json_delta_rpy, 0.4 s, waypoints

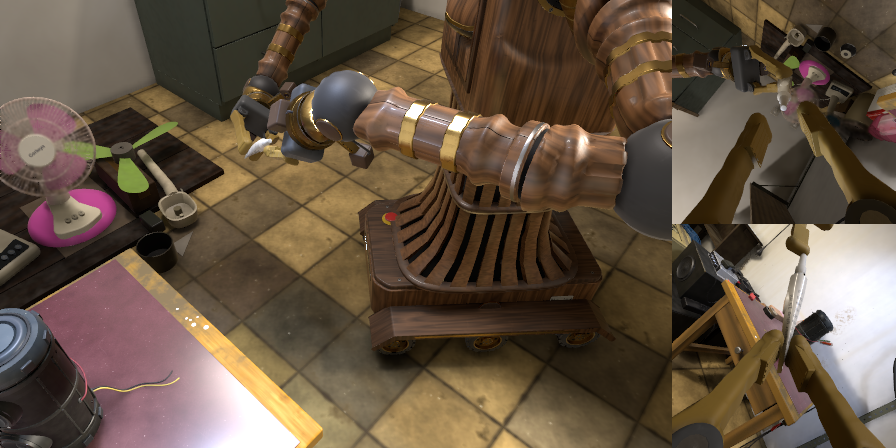R 501 144 574, 0 100 6, 80 -4 60, 4. L 442 244 661, 42 -67 -61, 20 73 -66, 27. Camera 382 842 1054, -2 -73 -69, -100 3 0

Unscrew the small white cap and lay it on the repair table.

{"right": {"position": {"x": 0.3, "y": -0.1, "z": 0.3}, "rotation": {"roll": 0.0, "pitch": 0.0, "yaw": -0.2}, "grip": 0.00}, "left": {"position": {"x": -2.1, "y": 0.3, "z": -0.8}, "rotation": {"roll": 0.9, "pitch": -2.2, "yaw": -0.7}}}
